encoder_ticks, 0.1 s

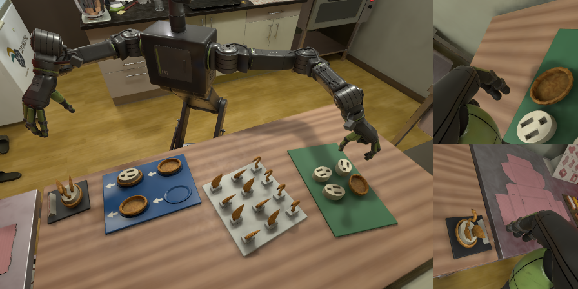R joints 88 38 -55 97 -119 101 -133, 548 -182 251, 0 0 -100, 100 0 0, 96, tips 15 -12 123, 21 106 124, 4 106 125, -13 107 122, -28 104 102. L joints 89 109 -84 85 57 -77 64, 242 765 115, 0 0 -100, -8 -100 0, 73, tips 15 -3 125, 24 -90 125, 6 -90 125, -10 -40 66, -21 -39 59. Torso joints 374. Base. Camera 912 444 728, -65 -19 -73, -30 95 2
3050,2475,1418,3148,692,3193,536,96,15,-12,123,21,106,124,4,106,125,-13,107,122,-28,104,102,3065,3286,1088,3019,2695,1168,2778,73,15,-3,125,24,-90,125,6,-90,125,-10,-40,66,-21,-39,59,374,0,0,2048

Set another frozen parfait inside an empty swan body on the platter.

3050,2475,1418,3148,692,3193,536,96,15,-12,123,21,106,124,4,106,125,-13,107,122,-28,104,102,3053,3289,1048,3025,2697,1211,2803,64,15,-6,125,24,-85,125,6,-85,125,-10,-40,65,-21,-39,60,374,0,0,2048
